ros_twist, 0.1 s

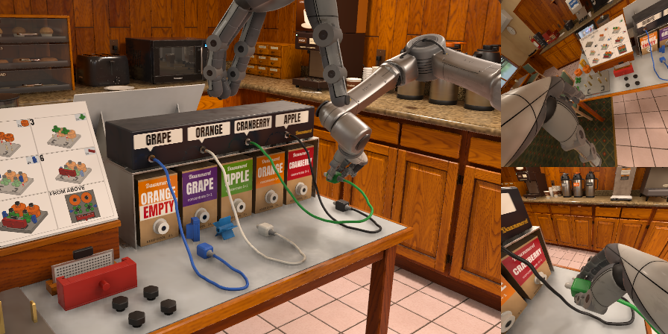R 566 -409 146, 51 -26 -82, -45 -89 0, 23, tips 15 30 134, 26 70 135, 8 70 136, -11 45 61. L 430 492 508, 0 0 -100, -100 0 0, 104, tips 9 10 133, 25 -112 135, 7 -113 135, -11 -113 131. Base. Camera 260 997 580, 36 -89 -28, -93 -38 2

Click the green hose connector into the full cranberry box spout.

right_twist: {linear: {x: 0.010, y: -0.148, z: -0.145}, angular: {x: 0.03, y: -0.06, z: -0.10}}
right_gripper: {position: 0.009}
right_thumb: {thumb_x: 0.000, thumb_y: 0.000, thumb_z: 0.000}
right_index: {index_x: 0.000, index_y: 0.000, index_z: 0.000}
right_middle: {middle_x: 0.000, middle_y: 0.000, middle_z: 0.000}
right_ring: {ring_x: 0.008, ring_y: 0.014, ring_z: -0.002}
left_twist: {linear: {x: 0.001, y: -0.004, z: 0.001}, angular: {x: 0.00, y: 0.00, z: 0.00}}
left_gripper: {position: 0.104}
left_thumb: {thumb_x: 0.000, thumb_y: 0.000, thumb_z: 0.000}
left_index: {index_x: 0.000, index_y: 0.000, index_z: 0.000}
left_middle: {middle_x: 0.000, middle_y: 0.000, middle_z: 0.000}
left_ring: {ring_x: 0.000, ring_y: 0.000, ring_z: 0.000}
cmd_vel: {linear: {x: 0.000, y: 0.000}, angular: {z: 0.00}}
